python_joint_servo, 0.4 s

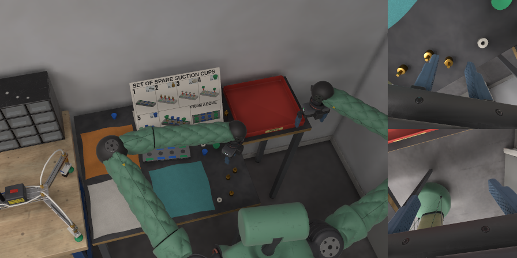R joints 132 74 -115 120 -73 98 -135, 600 -434 1049, 0 0 -100, 0 -100 0, 110. L joints 105 25 -94 121 102 -85 135, 566 -66 943, 0 0 -100, 64 -76 0, 43. Torso joints 519. Base. Camera -329 409 2602, 54 -18 -82, -26 -96 4
right.servo_j([2.310, 1.287, -2.006, 2.092, -1.267, 1.713, -2.359])
right.gripper.move(0.110)
left.servo_j([1.827, 0.435, -1.649, 2.104, 1.778, -1.480, 2.351])
left.gripper.move(0.043)
torso.move(0.519)
base.move(0.000, 0.000, 0.000)

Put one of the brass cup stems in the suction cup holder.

right.servo_j([2.311, 1.286, -2.006, 2.092, -1.267, 1.713, -2.358])
left.servo_j([1.803, 0.381, -1.669, 2.125, 1.742, -1.445, 2.504])
